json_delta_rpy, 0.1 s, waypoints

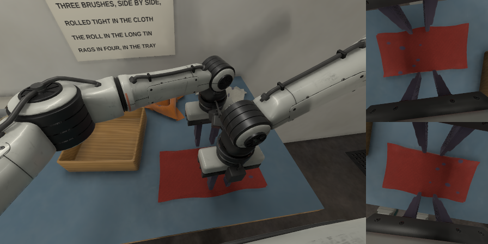R 291 -142 57, -1 0 -100, 0 -100 0, 38. L 436 -140 56, -1 0 -100, 1 100 0, 39. Base. Head -10 50. Camera 146 -14 520, 63 -11 -76, -18 -98 0

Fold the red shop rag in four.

{"right": {"position": {"x": -5.4, "y": 6.7, "z": -4.1}, "rotation": {"roll": 0.3, "pitch": -0.6, "yaw": -2.7}, "grip": 0.32}, "left": {"position": {"x": -0.6, "y": -5.4, "z": -3.0}, "rotation": {"roll": -0.1, "pitch": -0.6, "yaw": -2.2}}, "head": {"pan": -0.1, "tilt": 0.0}}
